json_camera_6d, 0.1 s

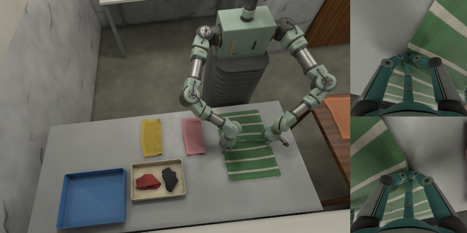R 309 180 1262, 5 48 88, -58 -70 41, 0, tips 0 -6 146, 4 3 149, -11 7 147. L 570 148 1265, 6 48 88, -41 81 -41, 4, tips 0 10 145, 7 -4 148, -10 -8 146. Base. Camera 2029, -5 -48 -88
{"right": {"position": [0.309, 0.180, 1.262], "rotation": [-0.810, 0.534, -0.243, -0.585, -0.699, 0.412], "gripper": 0.000, "thumb": [0.000, -0.006, 0.146], "index": [0.004, 0.003, 0.149], "middle": [-0.011, 0.007, 0.147]}, "left": {"position": [0.570, 0.148, 1.265], "rotation": [0.911, 0.336, -0.240, -0.409, 0.813, -0.414], "gripper": 0.004, "thumb": [0.000, 0.010, 0.145], "index": [0.007, -0.004, 0.148], "middle": [-0.010, -0.008, 0.146]}, "base": [0.000, 0.000, 0.000]}

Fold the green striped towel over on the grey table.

{"right": {"position": [0.308, 0.177, 1.257], "rotation": [-0.810, 0.534, -0.243, -0.585, -0.700, 0.410], "gripper": 0.027, "thumb": [0.000, 0.015, 0.132], "index": [-0.027, -0.015, 0.122], "middle": [0.016, -0.009, 0.127]}, "left": {"position": [0.570, 0.146, 1.260], "rotation": [0.911, 0.335, -0.240, -0.408, 0.815, -0.412], "gripper": 0.016, "thumb": [0.000, -0.009, 0.134], "index": [-0.021, 0.012, 0.124], "middle": [0.013, 0.007, 0.128]}, "base": [0.000, 0.000, 0.000]}
